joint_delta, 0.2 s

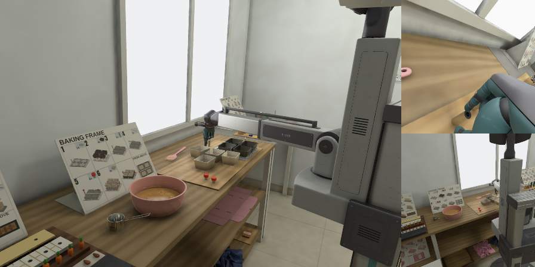R joints 7 88 273 -25 -60 46, 885 -161 50, 0 0 -100, 70 -71 0, 13, tips 15 25 122, 15 69 123, 6 37 87, -8 31 78, -18 32 71. Torso joints 596. Base. Camera -259 1168 570, 65 -72 -25, -74 -68 4

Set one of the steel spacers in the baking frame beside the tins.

R500500500500500500492t500504500i500494499m500500500r499500499l500500500 B500500500
